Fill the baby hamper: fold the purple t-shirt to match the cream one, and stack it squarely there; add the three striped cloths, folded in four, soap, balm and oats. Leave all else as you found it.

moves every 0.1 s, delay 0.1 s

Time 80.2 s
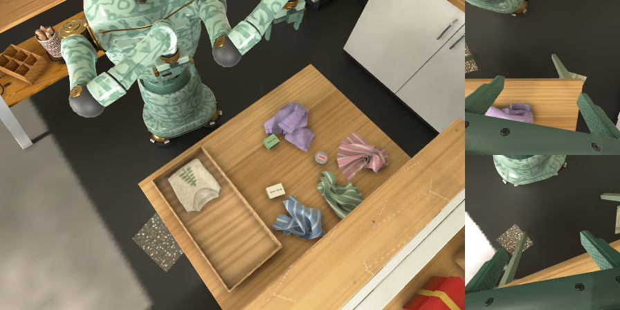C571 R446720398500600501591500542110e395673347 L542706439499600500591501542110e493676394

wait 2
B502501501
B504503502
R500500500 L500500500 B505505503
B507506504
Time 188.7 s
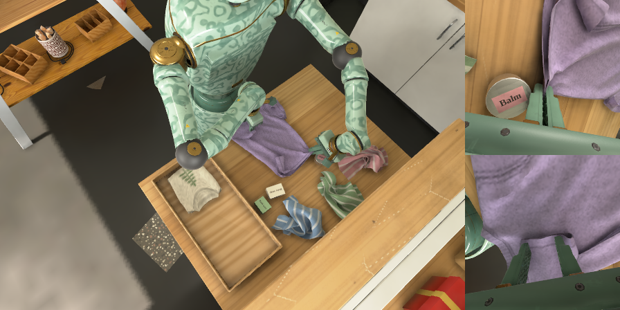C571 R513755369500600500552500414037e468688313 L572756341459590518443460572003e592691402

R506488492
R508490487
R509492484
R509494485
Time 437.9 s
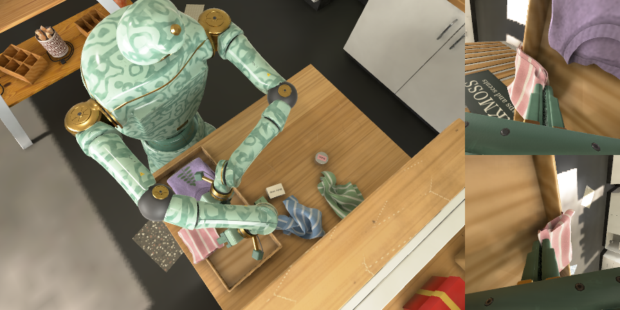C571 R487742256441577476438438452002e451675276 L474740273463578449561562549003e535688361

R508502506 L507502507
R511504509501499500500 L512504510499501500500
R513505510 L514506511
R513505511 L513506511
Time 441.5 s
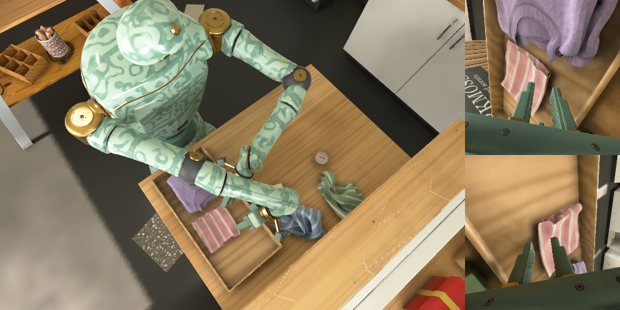C571 R504747270441577476438438451026e469690304 L491746287463577448562562548025e548691377

R500496499502499497503 L504495502502500497504
R499491499505496493500 L508490505504500495500
R499484500506495489503 L510487506505501494503
R499478501507494488500 L516482509506501493500
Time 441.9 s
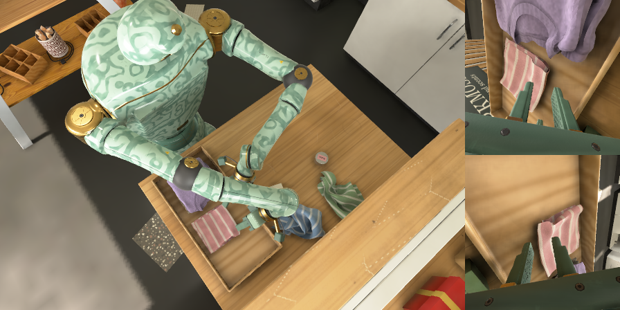C571 R504746269445580477437442448029e465684295 L493744288466580451564558550029e548688377

R498472501509494487500 L522475512506501492500
R497470500510493486500 L525472513506501491500
R498471500509493486505 L525474513507501491504
R499476501509493486500 L526478513507501492500
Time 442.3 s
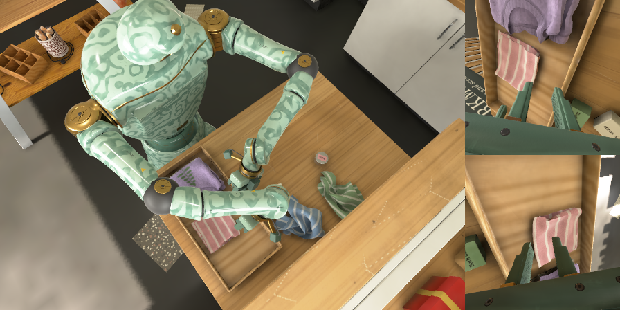C571 R504736269463591483434461436030e452672278 L501735292475587458571546553031e550676379

R500482501509492487500 L527483512507500492500
R502489500506489491500 L527489510506500493500
R503494499503485494500 L528494508505500494500
R505496499501483495500 L532496506504500495500
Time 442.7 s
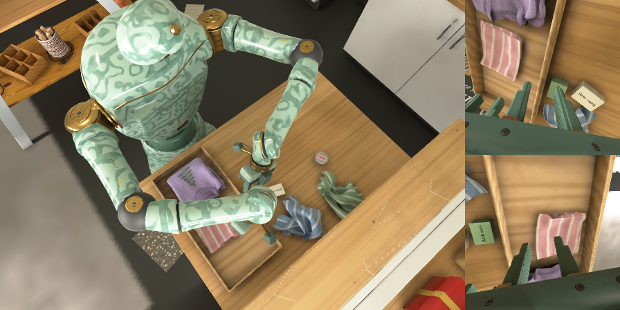C571 R504728269482598490438481424035e442668269 L512728297485593467576533556035e550667382

R506496497501482495500 L534496504504499495503
R507496496501482495500 L535495502504499495500
R508496497501482495503 L537496501504499495500
R509496497501483495500 L538497500503499495500
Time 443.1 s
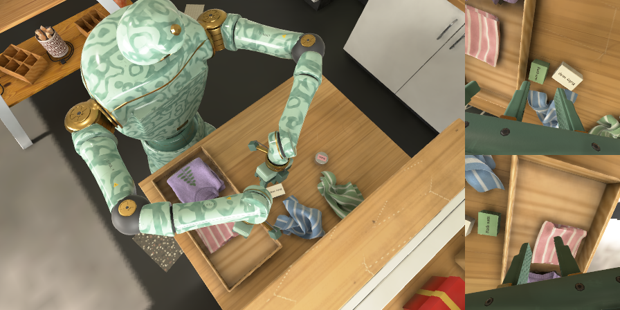C571 R507727268492599489459486410035e439668267 L527726299491596472578524558038e551664384

R510497496501483495500 L538497498503500495500
R510498496501482494500 L538497498504500495500
R510498496501482494500 L537497498504499495500
R509497496501483495500 L535497497503499495500
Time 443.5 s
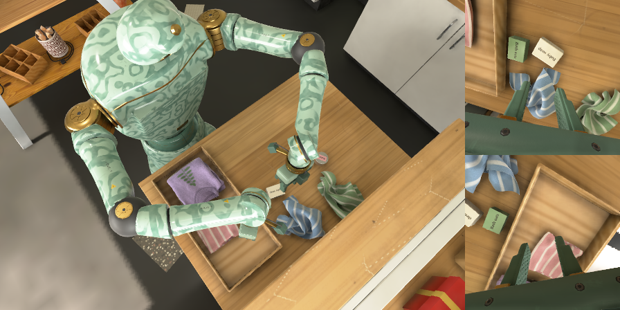C571 R512725266504599490486491401038e437668266 L545725298498598478579515560038e550662382

R509497497500483495500 L534497497503499494503
R508498497500482495500 L530498498503499494500
R507498498501482495503 L526498498503500495500
R507498499501483495500 L521498499504500495500
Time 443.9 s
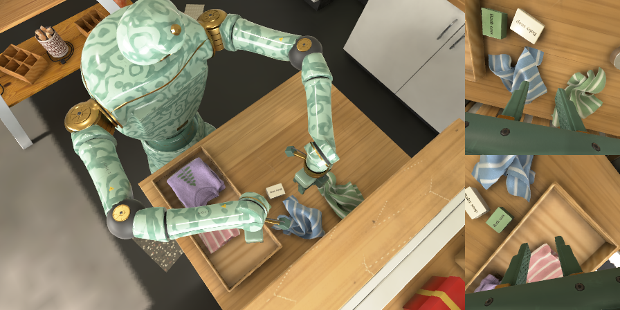C571 R515725265512599492509491401038e436669265 L558725297505598482579507561041e548662379

R505498499501484495500 L517498500503499495500
R502499500501490496500 L509498500502499497500
hold
L499499500500500499500
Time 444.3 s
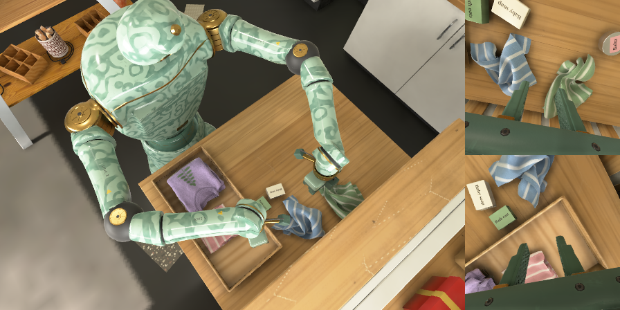C571 R517724264520598497530492405041e434671264 L565724297510599487579500562041e546662375

R500499500
hold
hold
hold
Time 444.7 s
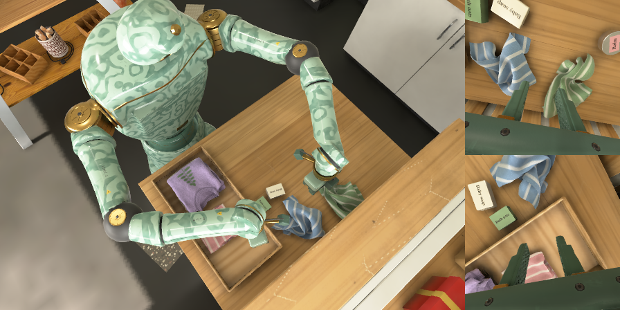C571 R517724264520598498530492405041e434671264 L565724297511598487579500562041e546662375

R505504502499499501497 L491502509500499500500
R511510503499499502495 L482504518499497501500
R516514503498500502500 L477506523499496501500
R519516503498500502500 L473507523499497501500
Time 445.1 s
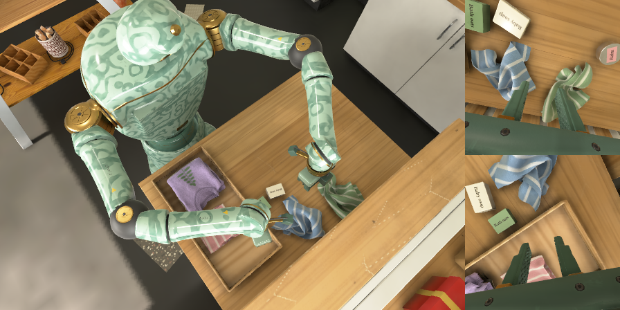C571 R521727265518598497531491405036e437672266 L560725301511598486577500564041e548661380

R522521504498500502500 L468511516500497501500
R525526506498500503500 L467513509
R524526506497500502500 L468515503500498501500
R520522505497500502497 L472513501500498501500
